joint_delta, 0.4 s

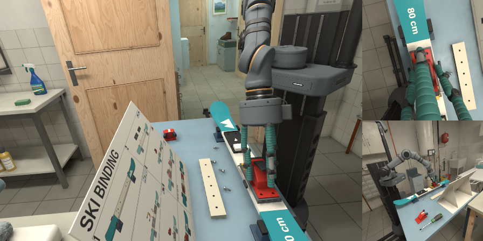R joints 52 -91 55 77 9 31 -71, 573 259 96, 21 34 -92, 98 -7 20, 57. Torso joints 844. Base. Camera 960 476 471, -49 -75 -45, -81 58 -7

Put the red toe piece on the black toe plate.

R502509423507454581526500 T498 B500500500
